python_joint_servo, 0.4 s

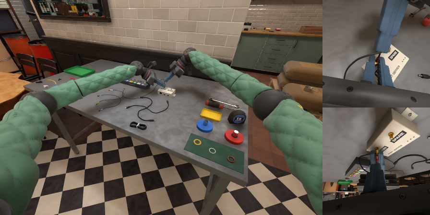R joints 85 4 -75 51 114 -77 -77, 951 227 87, -21 64 -74, -87 -46 -15, 0. L joints 75 50 -73 85 -63 52 -47, 945 243 48, 29 -76 -58, -93 -37 1, 7. Torso joints 569. Camera 151 29 464, 77 23 -59, 28 -96 0
right.servo_j([1.476, 0.064, -1.317, 0.894, 1.992, -1.348, -1.352])
right.gripper.move(0.000)
left.servo_j([1.305, 0.879, -1.274, 1.484, -1.104, 0.905, -0.827])
left.gripper.move(0.007)
torso.move(0.569)

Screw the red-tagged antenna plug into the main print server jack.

right.servo_j([1.477, 0.066, -1.316, 0.897, 1.992, -1.349, -1.351])
left.servo_j([1.296, 0.749, -1.198, 1.233, -0.925, 1.321, -1.274])
left.gripper.move(0.000)
